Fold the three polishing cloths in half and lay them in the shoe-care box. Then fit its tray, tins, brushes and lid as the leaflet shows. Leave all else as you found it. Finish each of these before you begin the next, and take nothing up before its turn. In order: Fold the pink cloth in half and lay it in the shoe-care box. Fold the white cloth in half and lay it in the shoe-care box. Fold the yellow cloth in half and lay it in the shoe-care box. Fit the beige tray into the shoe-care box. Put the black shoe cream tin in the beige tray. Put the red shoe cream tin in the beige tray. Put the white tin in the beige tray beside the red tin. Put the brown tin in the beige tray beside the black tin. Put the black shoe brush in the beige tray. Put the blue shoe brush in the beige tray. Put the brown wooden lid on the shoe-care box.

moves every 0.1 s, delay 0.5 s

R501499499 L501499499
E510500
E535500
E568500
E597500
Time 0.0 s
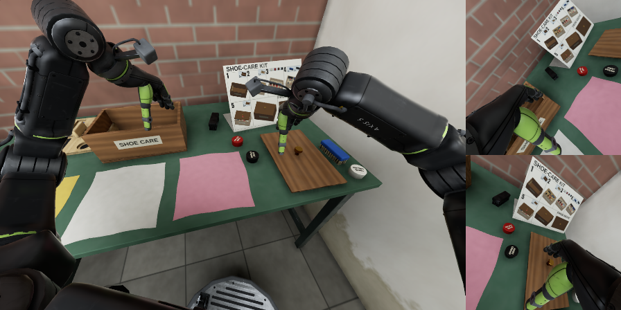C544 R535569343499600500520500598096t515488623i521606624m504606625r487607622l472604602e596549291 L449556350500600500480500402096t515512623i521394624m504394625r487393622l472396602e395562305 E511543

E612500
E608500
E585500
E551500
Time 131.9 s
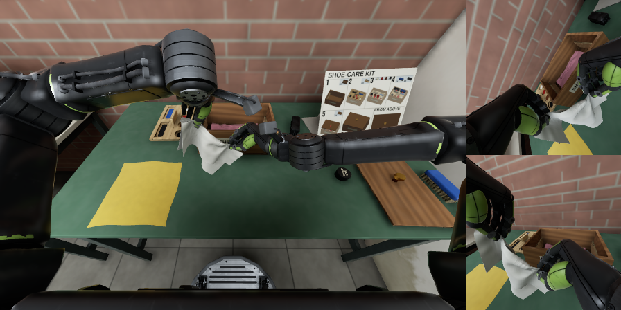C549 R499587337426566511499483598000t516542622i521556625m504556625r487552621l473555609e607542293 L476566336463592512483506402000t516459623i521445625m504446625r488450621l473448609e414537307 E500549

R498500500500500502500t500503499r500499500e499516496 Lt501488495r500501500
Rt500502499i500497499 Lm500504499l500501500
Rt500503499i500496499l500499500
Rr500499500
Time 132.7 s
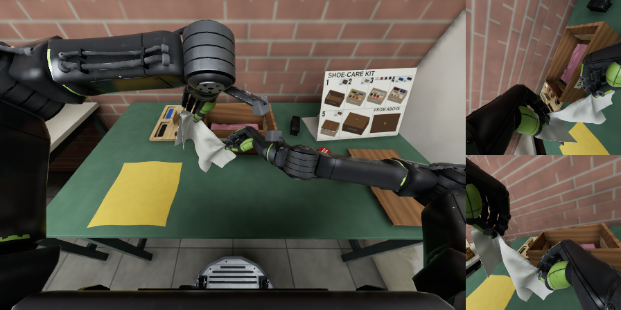C549 R497589338416553511502482598000t516542623i521556625m504555625r487552621l473554609e609572289 L476562338452587511483503402000t516459623i520445625m504447625r488450621l473448609e419527306 E500549

hold
R499499499 L499499499r500501500
hold
hold
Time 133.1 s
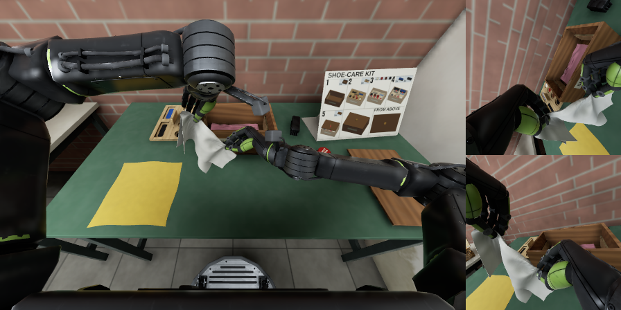C549 R497589338416553511502482598000t516542623i521556625m504555625r487551621l473553609e609572289 L476562338452587511483503402000t516460623i521445625m504447625r488451621l473449609e419527306 E500549

hold
hold
hold
hold
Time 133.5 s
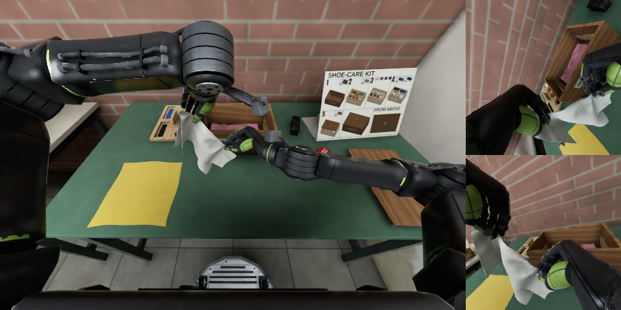C549 R496589338416553511502482598000t516542623i521556625m504555625r487551621l473553609e609572289 L476563337452587511483503402000t516460623i521445625m504447625r488451621l473449609e418527306 E500549

hold
hold
hold
hold
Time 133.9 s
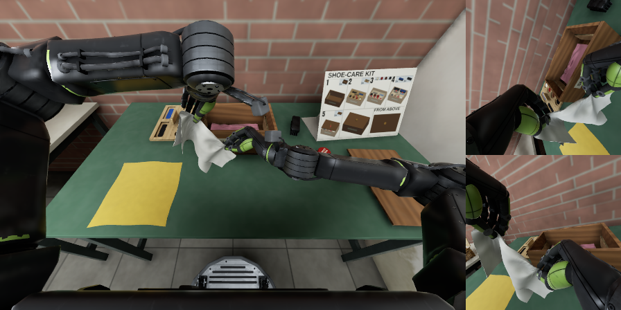C549 R496589338416553511502482598000t516542623i521556625m504555625r487551621l473553609e609572289 L476563337452587511483503402000t516460623i521445625m504447625r488451621l473449609e418527306 E500549

hold
hold
hold
hold
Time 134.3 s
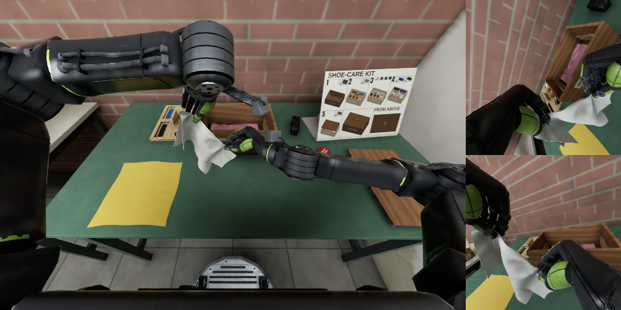C549 R496589338416553511502482598000t516542623i521556625m504555625r487551621l473553609e609572289 L476563337452587511483503402000t516460623i521445625m504447625r488451621l473449609e418527306 E500549

hold
hold
hold
hold
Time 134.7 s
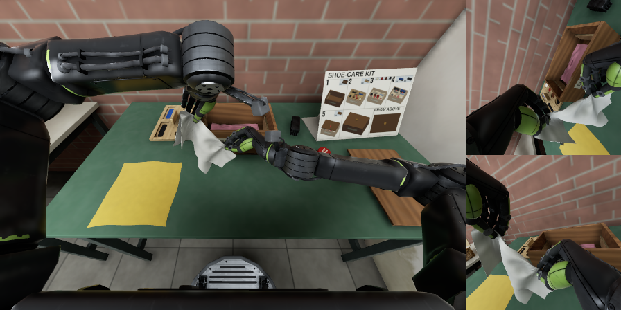C549 R496589338416553511502482598000t516542623i521556625m504555625r487551621l473553609e609572289 L476563337452587511483503402000t516460623i521445625m504447625r488451621l473449609e418527306 E500549

hold
Rt500503499
Rt500499500i500500499m500502500r500504500l499504500
Rt499493501i500504500m500505501r500509500l500507500
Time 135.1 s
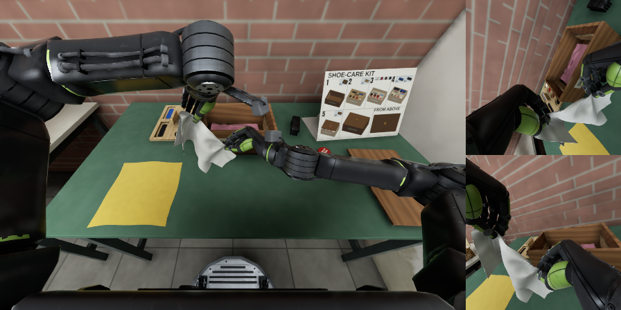C549 R496589338416553511502482598000t516542623i521556625m504555625r487551621l473553609e609572289 L476563337452587511483503402000t516460623i521445625m504447625r488451621l473449609e418527306 E500549

Rt499491502i500505501m500506501l500509500
Ri500505501r500507500l500507500
hold
Rm500501500l500502500
hold
